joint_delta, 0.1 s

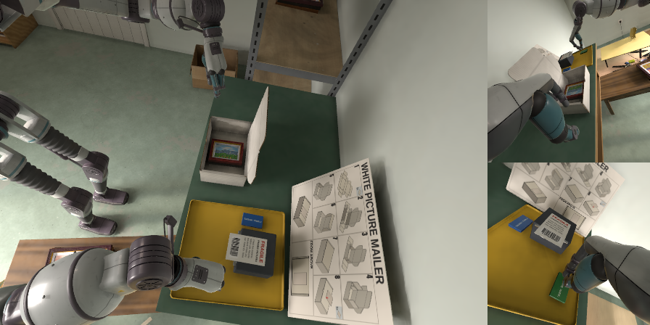R joints 51 44 -20 103 37 -83 27, 748 -372 910, -8 1 -100, 99 -8 -8, 0, tips 22 49 153, 30 65 155, 6 65 154. L joints 54 53 -21 113 83 -77 -25, 646 256 1007, 4 -8 -100, -49 87 -9, 33, tips 22 -21 153, 22 -94 154, 8 -54 92. Torso joints 481. Base. Camera 776 -448 1692, 3 51 -86, 98 14 12

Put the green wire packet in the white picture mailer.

R500500500500500500500506t499487503i500513503m501493491 L500500500500500500500499t499500500i500500500m500500500 B500500500
